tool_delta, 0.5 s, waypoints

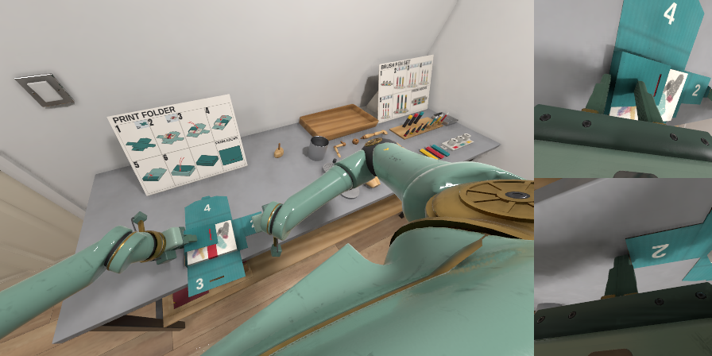R 1 564 300, -12 86 49, -94 5 -32, 0. L -250 551 211, 23 89 41, 88 -36 30, 36. Base. Camera 581, 0 76 65, 100 0 0

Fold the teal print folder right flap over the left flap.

R495506493499500501500 L499498503501500500499 B500500500
